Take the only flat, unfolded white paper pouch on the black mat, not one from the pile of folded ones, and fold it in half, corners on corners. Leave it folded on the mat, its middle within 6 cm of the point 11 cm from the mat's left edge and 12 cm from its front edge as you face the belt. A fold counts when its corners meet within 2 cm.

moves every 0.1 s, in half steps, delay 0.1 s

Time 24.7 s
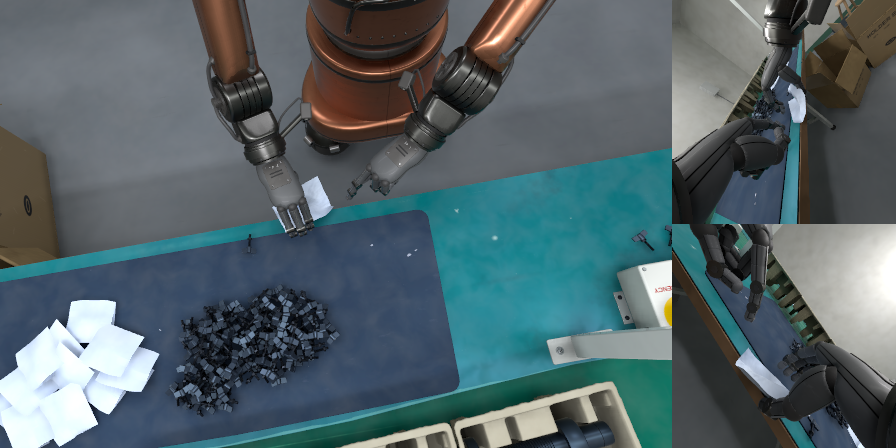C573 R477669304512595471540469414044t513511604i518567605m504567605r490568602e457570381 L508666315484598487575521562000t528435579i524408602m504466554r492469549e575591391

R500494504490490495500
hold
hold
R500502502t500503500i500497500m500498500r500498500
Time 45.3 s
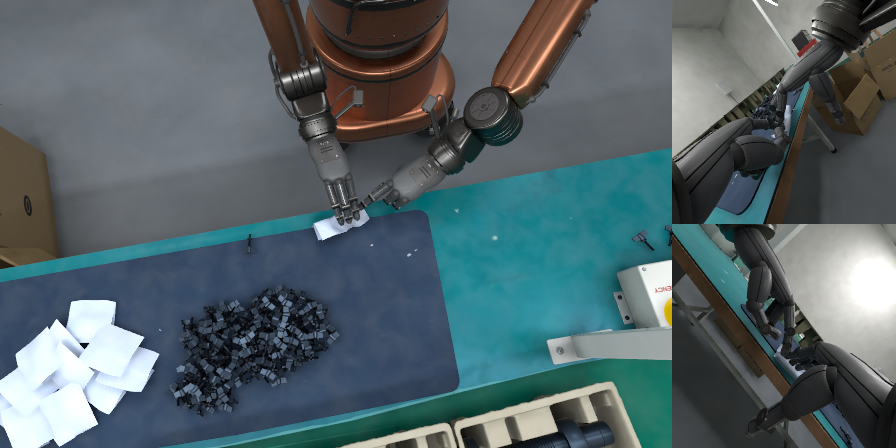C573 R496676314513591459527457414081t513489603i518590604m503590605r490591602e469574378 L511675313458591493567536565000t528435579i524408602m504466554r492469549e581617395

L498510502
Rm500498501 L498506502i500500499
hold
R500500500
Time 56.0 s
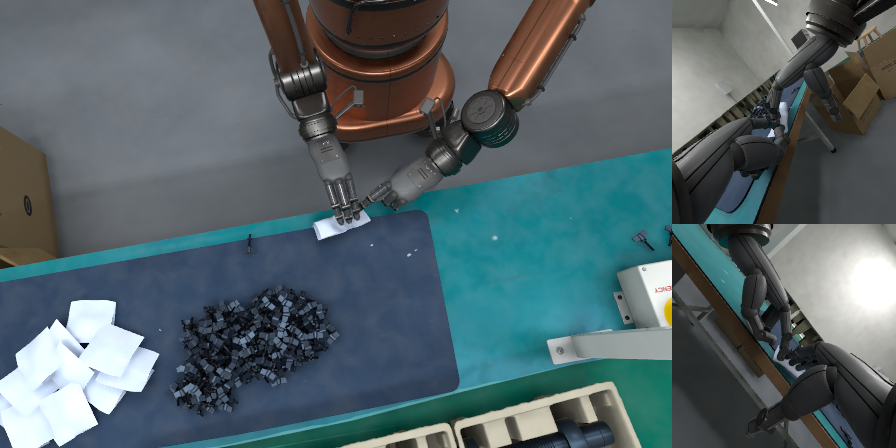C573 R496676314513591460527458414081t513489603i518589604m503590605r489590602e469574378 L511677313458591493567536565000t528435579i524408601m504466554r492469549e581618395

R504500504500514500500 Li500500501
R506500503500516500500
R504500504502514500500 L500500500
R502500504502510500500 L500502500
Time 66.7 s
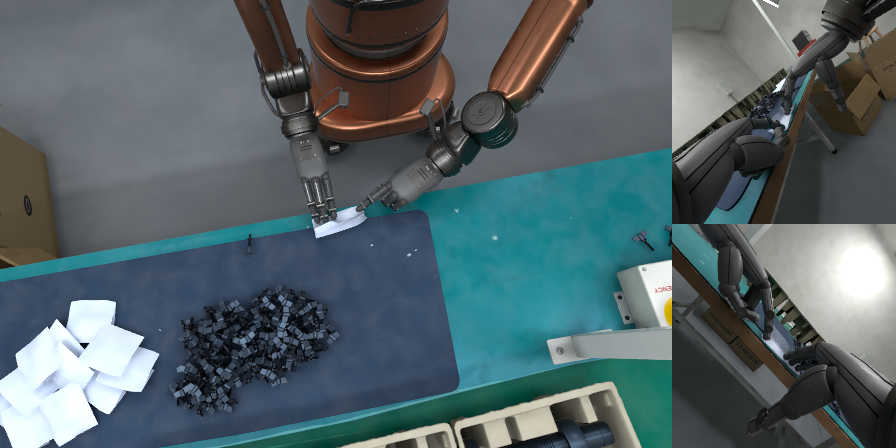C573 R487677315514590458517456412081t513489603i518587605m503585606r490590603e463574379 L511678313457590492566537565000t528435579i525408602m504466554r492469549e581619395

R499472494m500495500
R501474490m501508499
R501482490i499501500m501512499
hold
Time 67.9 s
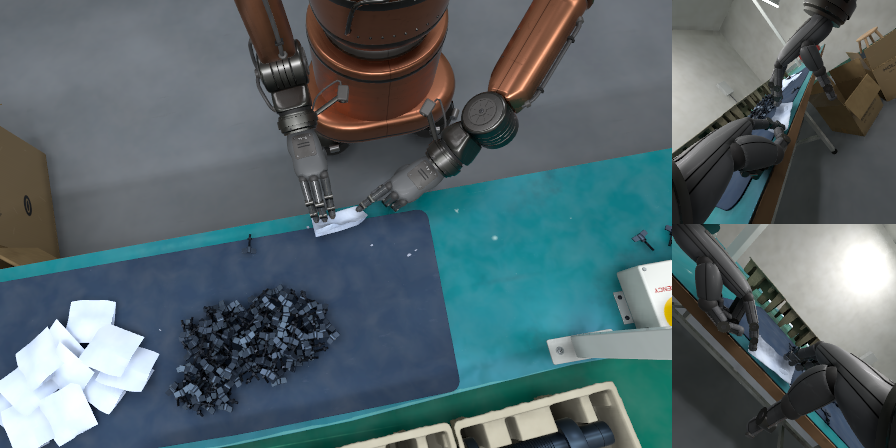C573 R487671314514591460517458411081t513489603i517588605m503590605r490590602e463570380 L511677313457590492566537565000t528435579i525408602m504466554r492469549e581619395

R500504498
R499508494500496500500
R499512490
R499516488r499500500
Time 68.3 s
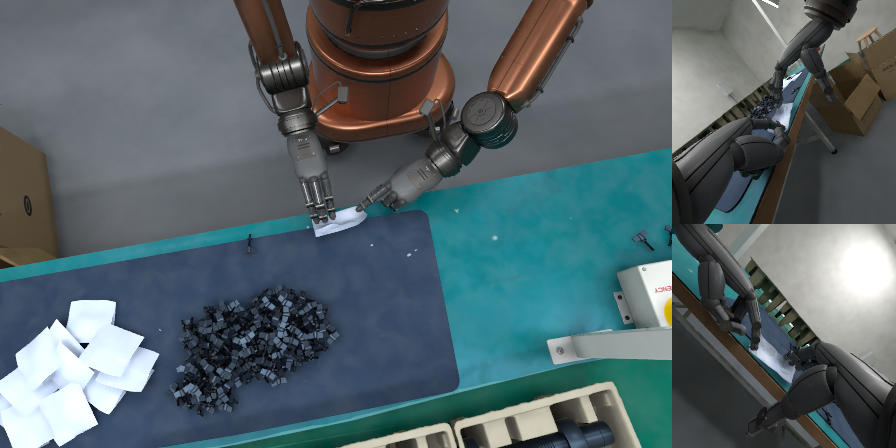C573 R487673313515591460519458411081t513489603i517588605m503590605r490590602e462571380 L511677313457590492566537565000t528435579i524408602m504466554r492469549e581619395

R499518490
R501516490 Li498505501
R501512494
R500512496
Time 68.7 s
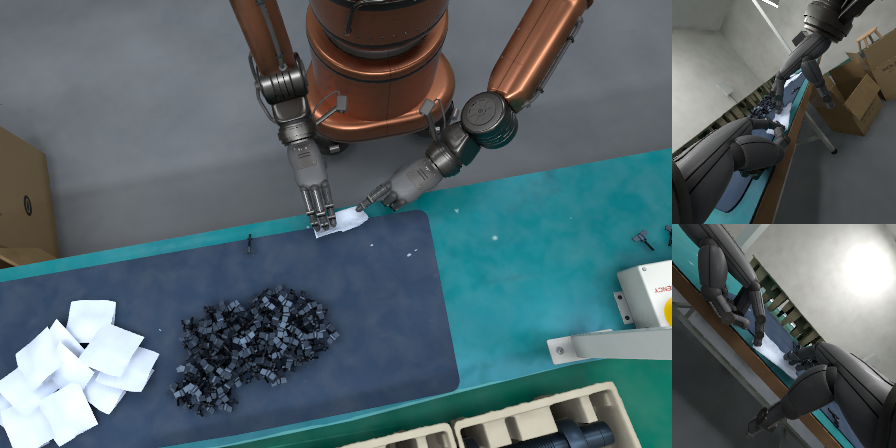C573 R487676311515590460519457412081t513489603i517588605m504591605r489590602e462575379 L511677313458590492566537565000t528435579i524408602m504466554r492469549e580619395

R500510498
Rm499497501
R498504500i501501500
Rm499497501
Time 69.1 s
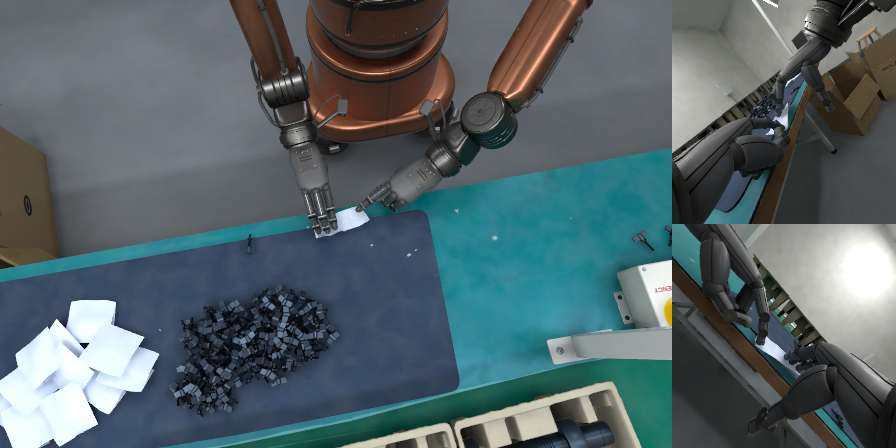C573 R487677310515590460519457412081t513489603i517589604m504591605r489590602e463576378 L511677313458590492566537565000t528435579i524408602m504466554r492469549e580619395

Li498505502
Rm499497501
R498500504
R499500506m499497500
R499500506m499497500
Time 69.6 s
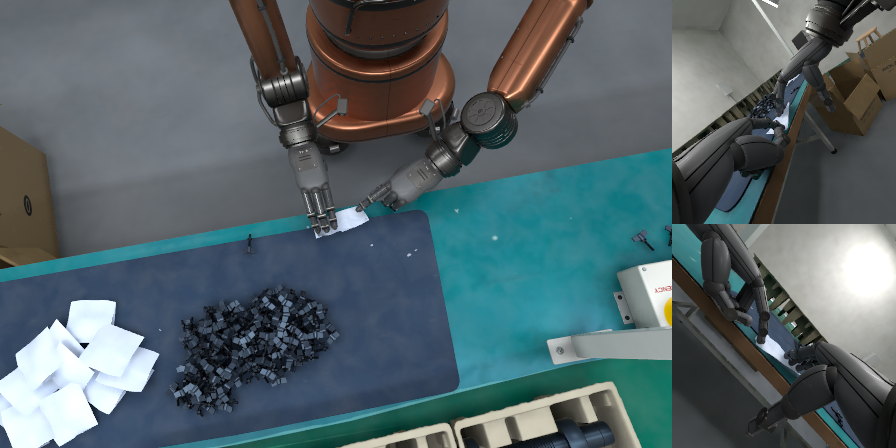C573 R487677311515590460519458411081t513489603i518590604m503590606r489590602e462575379 L511677313458590492566537565000t528435579i524408602m504466554r492469549e580619395

R498494504 Li498505502
R498488504
R500478504506498503500 L502500502
R503468506517496507500m500501500 L504490502
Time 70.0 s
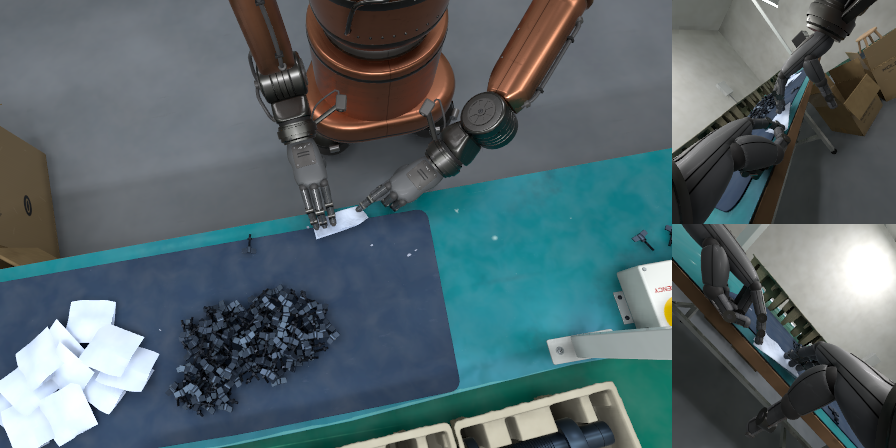C573 R487675312514591462520460411081t513489603i518590604m503588606r489590602e462572380 L511677313458590492567537565000t528435579i524408602m504466554r492469549e581619395

R504462506525494510500m501502500 L514474505i499505502
R507466507529494510500 L529456514i500501501
R506472505531494509500 L548448526i502496499
R506480503529494508500 L568450538
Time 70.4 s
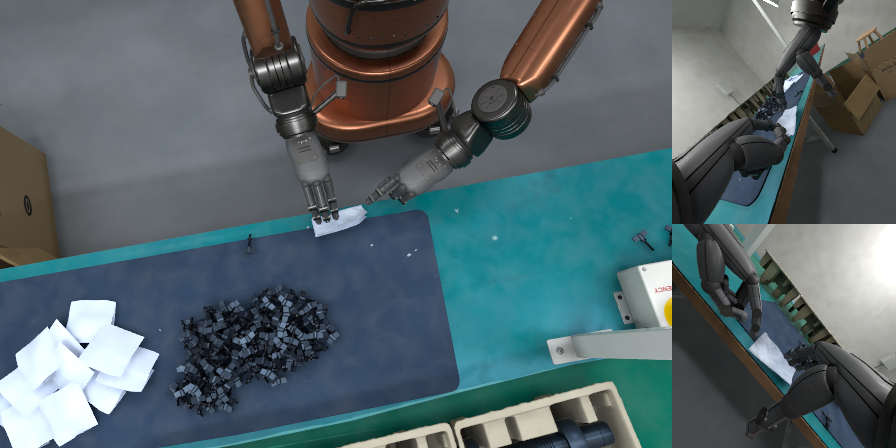C573 R488668314509598482526480405081t513489603i518590604m504589606r489590602e463562384 L517669316459591493567536565000t528435579i523411604m504466554r492469549e590611397

R506486503527496508500 L574458544i501497498
R504490502527496508500 L570468546
R502492500521496506500 L549480536i500499499
R498496500510498503500 L524490518
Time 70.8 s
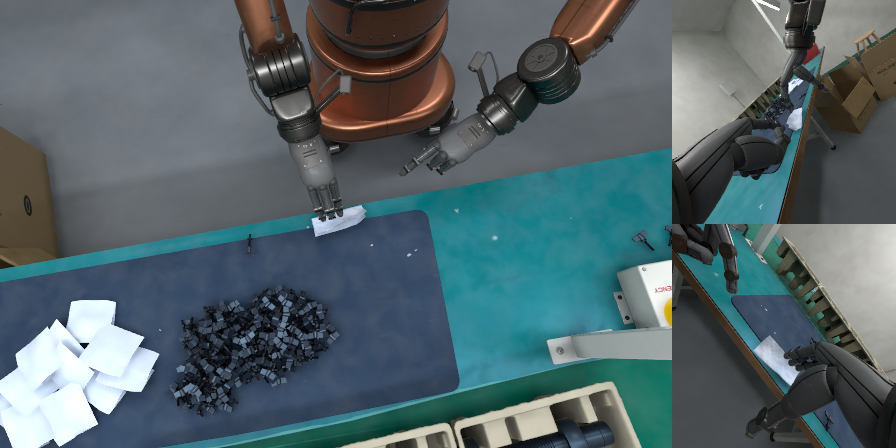C573 R489666315503600500530499404081t513489603i518590604m504589606r489590602e463560385 L531662325459591492567536565000t528435579i524408602m504466554r492469549e606603404

L504498504
hold
hold
hold
hold
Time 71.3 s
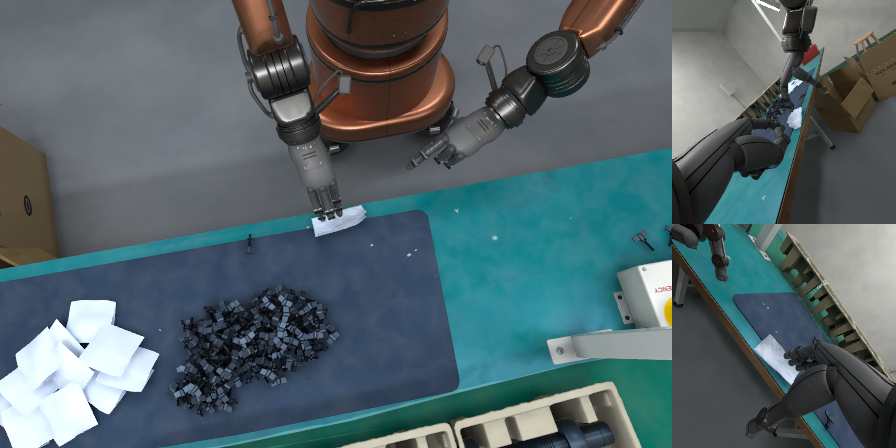C573 R488666315503600501530500405081t513489603i518590604m504589606r489590602e463560385 L532662326459591493567536565000t528435579i524408602m504466554r492469549e606603405

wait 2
R508510501500502500500
R514520499498506500500
R512522499
R508518499
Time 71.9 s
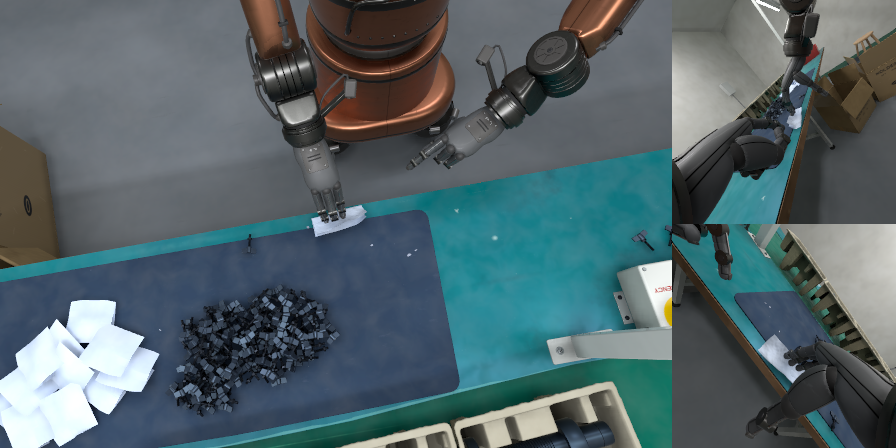C573 R491669315503600501527500404081t513489603i518590604m504589606r489590602e467562383 L532662326459591493567536565000t528435579i524408602m504466554r492469549e606603405

R505510492
R509502485
R510498479
R512498477
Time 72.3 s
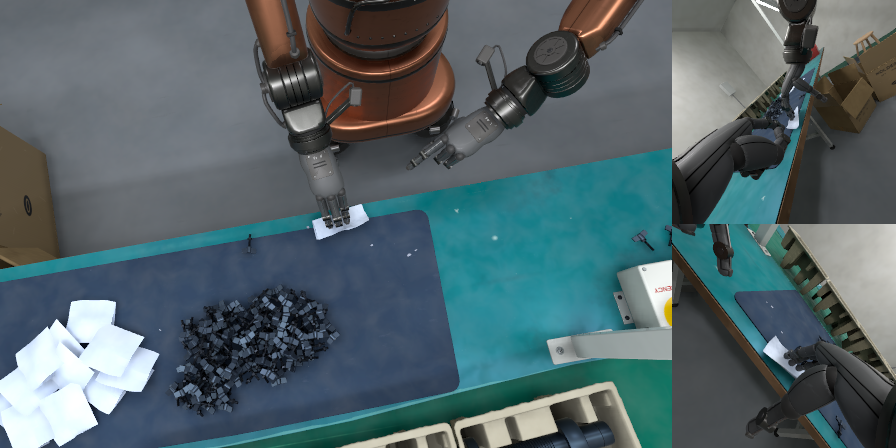C573 R492670312503600501527500404081t513489603i518590604m504589606r489590602e468564382 L532662326459591493567536565000t528435579i524408602m504466554r492469549e606603405

R512500475
R512498477
R509498485
hold
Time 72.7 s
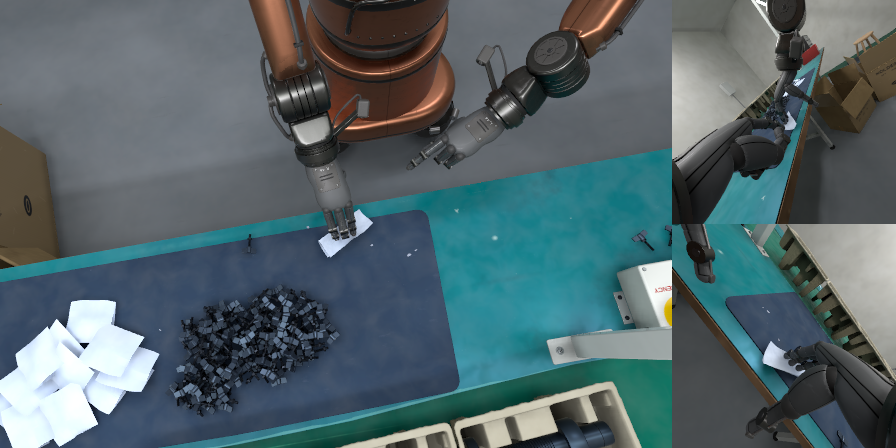C573 R495670307503600501527500404081t513489603i518590604m504589606r489590602e469567381 L532662326459591493567536565000t528435579i524408602m504466554r492469549e606603405

R500498500
hold
hold
R500500500
R502500496
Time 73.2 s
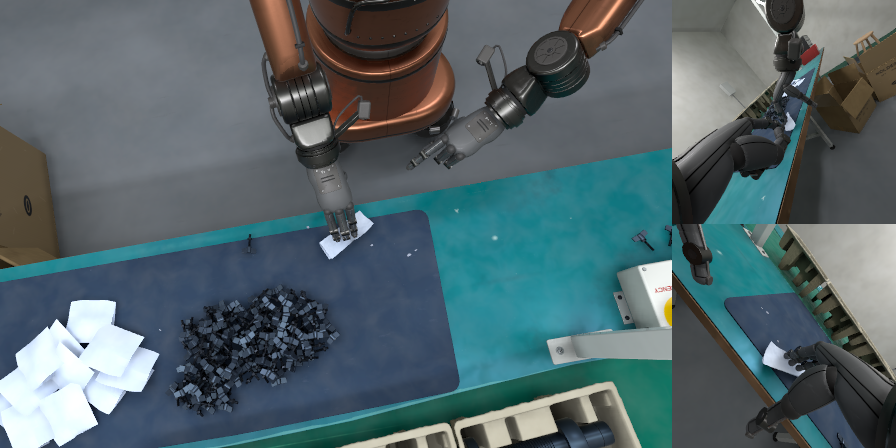C573 R495670307503600500527500404081t513489603i518590604m504589606r489590602e469567381 L532662326459591493567536565000t528435579i524408602m504466554r492469549e606603405

R503502490500496502500
R502502482500490502500
R502500474500484502500
R503500470500482500500
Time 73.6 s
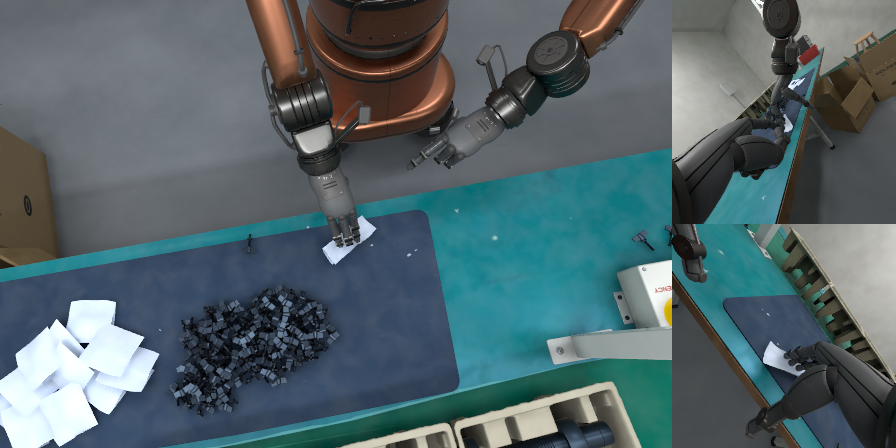C573 R495671304502600501534500406081t513489603i518590604m504589606r489590602e466571379 L532662326459591493567536565000t528435579i524408602m504466554r492469549e606603405

R507500465500482500500
R506498471500486500500
hold
hold
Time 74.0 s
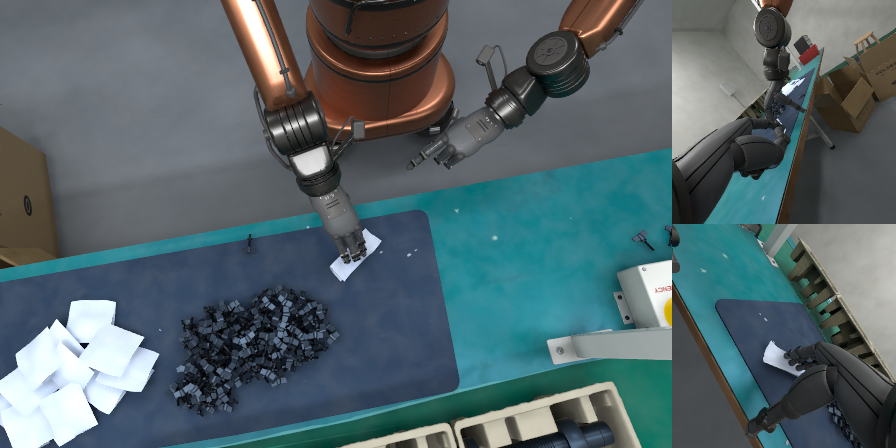C573 R496671298502600501543500410081t513489603i518590604m504589606r489590602e461579378 L532662326459591493567536565000t528435579i524408602m504466554r492469549e606603405

hold
hold
R507500493500502498500
R515502485498504498500
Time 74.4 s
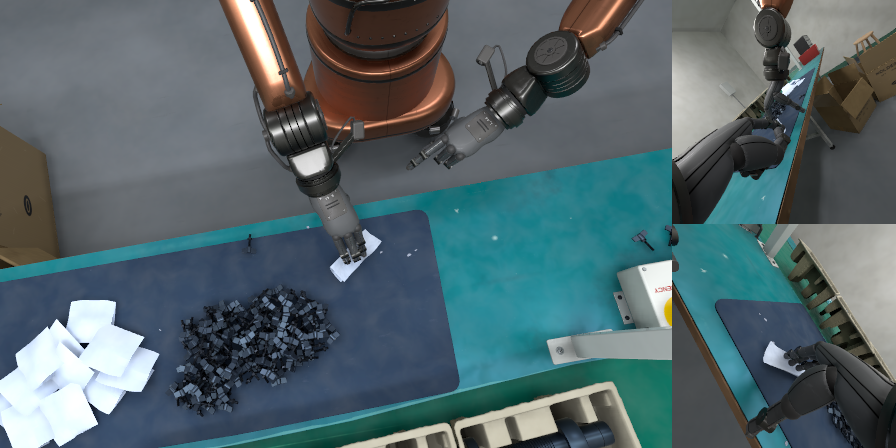C573 R497670298502600501542500409081t513489603i518590604m504589606r489590602e462579378 L532662326459591493567536565000t528435579i524408602m504466554r492469549e606603405

R522502476498506498500
R526500472498508498500
R527498468498508498500
R528498470498508500500
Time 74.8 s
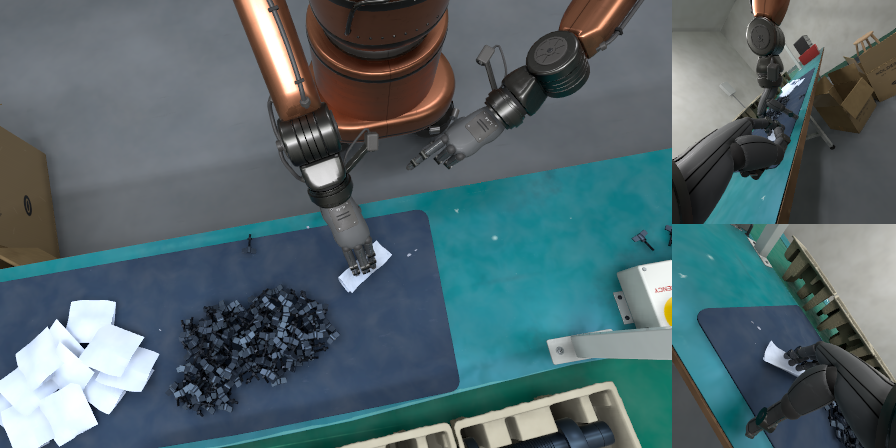C573 R502671292504600499538498407081t513489603i518590604m504589606r489590602e468584376 L532662326459591493567536565000t528435579i524408602m504466554r492469549e606603405

R522500476498508500500
R515498483498506500500
R505496492
hold
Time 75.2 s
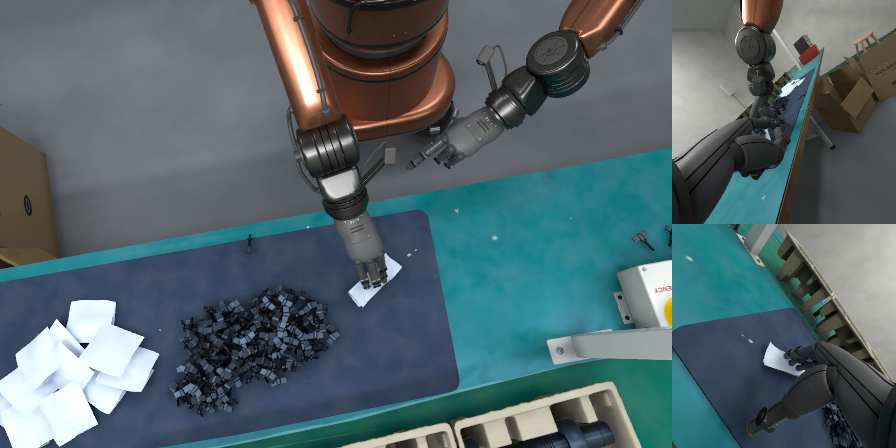C573 R506671288503600499534498406081t513489603i518590604m504589606r489590602e473587375 L532662326459591493567536565000t528435579i524408602m504466554r492469549e606603405

hold
R500498500
R500496500
R498488502
R496476504498502498500
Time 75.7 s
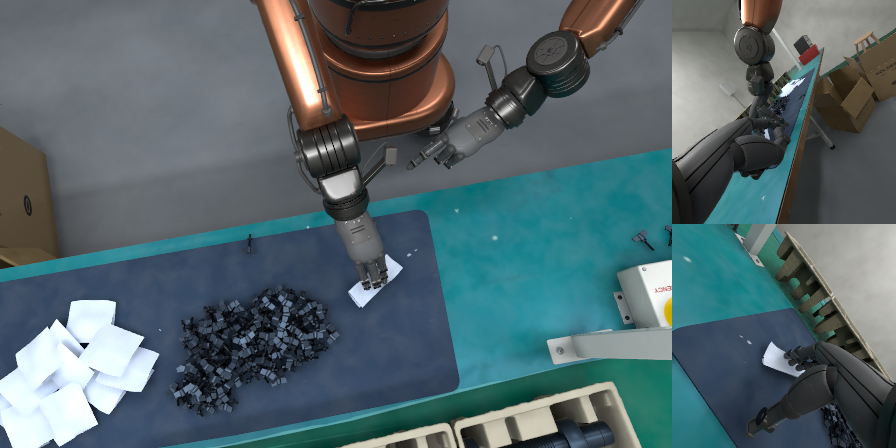C573 R506669288503600498534497406081t513489603i518590604m504589606r489590602e473586375 L532662326459591493567536565000t528435579i524408602m504466554r492469549e606603405

R493460511492502497500
R486450521488500497500
R471442539486500495500
R454442554486500495500
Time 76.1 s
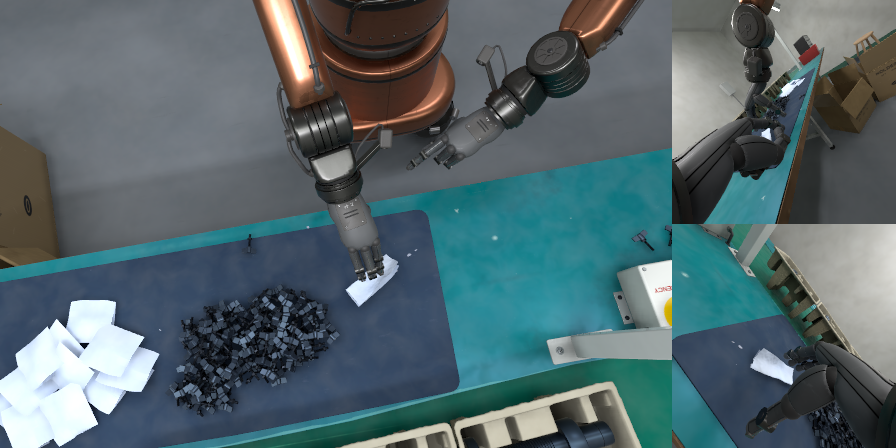C573 R502660292506599490533489406081t513489603i518590604m504589606r489590602e469572379 L532662326459591493567536565000t528435579i524408602m504466554r492469549e606603405

R446448567486500495500
R448458569488500495500
R468476545494500497500
R489494517
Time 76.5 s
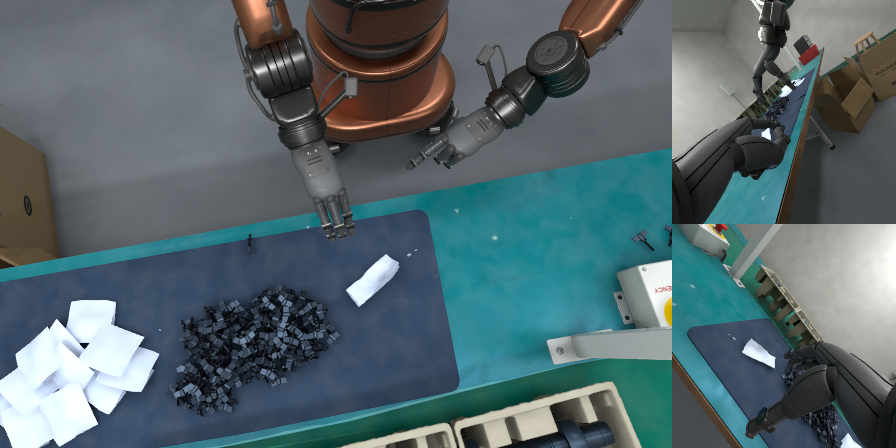C573 R492650304509598481532479408081t513489603i518590604m504589606r489590602e460557387 L532662326459591493567536565000t528435579i524408602m504466554r492469549e606603405

hold
hold
hold
hold
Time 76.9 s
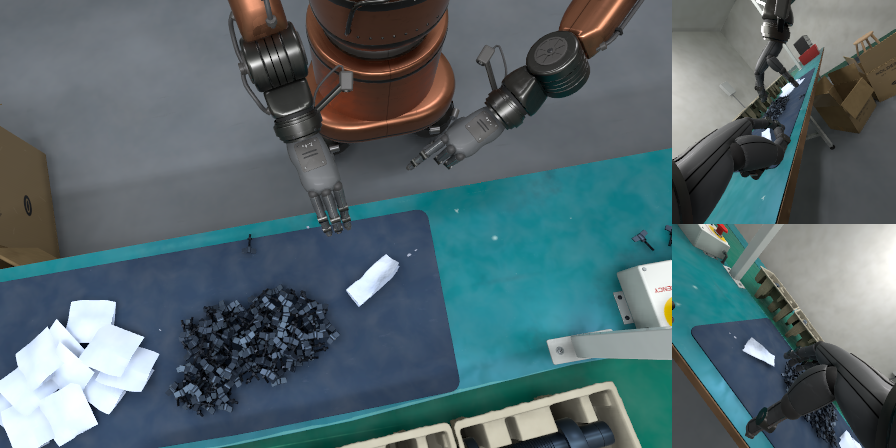C573 R492651304510598482532479407081t513489603i518590604m504589606r489590602e460557387 L532662326459591493567536565000t528435579i524408602m504466554r492469549e606603405

hold
hold
hold
hold
